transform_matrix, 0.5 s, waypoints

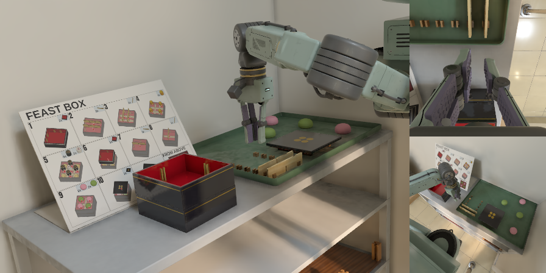R 511 190 130, 1 0 -100, -100 -1 -1, 17. Base. Camera -222 1027 458, 71 -64 -28, -69 -72 -10
matrix: 0.008 -1.000 0.007 0.511 -1.000 -0.008 0.004 0.190 -0.003 -0.007 -1.000 0.130; gripper: 0.017
base: 0.000 0.000 0.000

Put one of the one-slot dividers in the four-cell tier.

matrix: 0.002 -1.000 0.001 0.526 -1.000 -0.002 -0.002 0.099 0.002 -0.001 -1.000 0.083
